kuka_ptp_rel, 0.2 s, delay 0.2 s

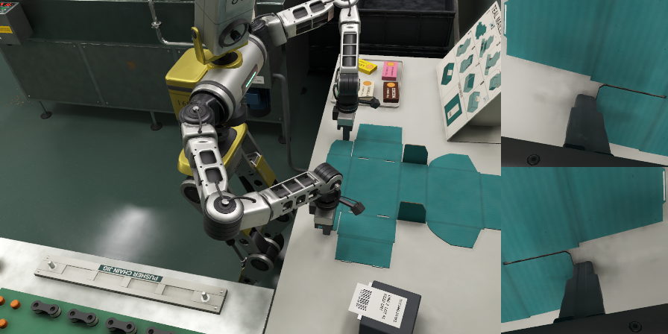R joints 81 57 -96 112 80 -79 50, 399 -238 12, 0 0 -100, 10 -100 0, 0. L joints 104 39 -124 119 -93 63 -97, 360 154 12, 0 0 -100, 10 -100 0, 0. Torso joints 403. Base. Camera 604 -1016 1072, -33 63 -70, 92 36 -11

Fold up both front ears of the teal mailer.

R: PTP_REL {A1 0.69, A2 0.08, A3 0.56, A4 0.52, A5 0.72, A6 -0.95, A7 0.26}
L: PTP_REL {A1 0.00, A2 -0.03, A3 0.02, A4 0.12, A5 -0.06, A6 0.01, A7 0.18}
